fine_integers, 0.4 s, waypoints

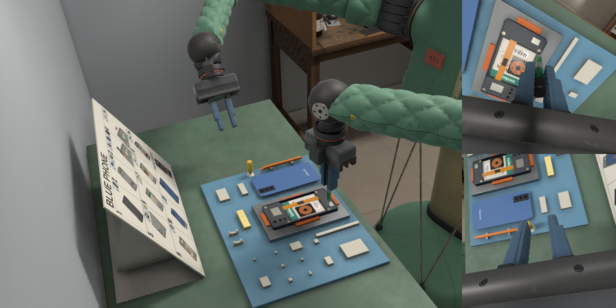R 765 -188 158, 19 68 -71, 96 -26 0, 24. L 688 107 114, 0 1 -100, 1 100 1, 12. Camera 1265 716 829, -39 -70 -60, -83 55 -10
76526,-18773,15762,-20180,-15416,-8374,2428,68813,10714,11428,-217,-31387,-85,1220

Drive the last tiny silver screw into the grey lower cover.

76536,-18781,15799,-20184,-15422,-8368,2428,68800,10791,11198,-11844,-29077,-6,0
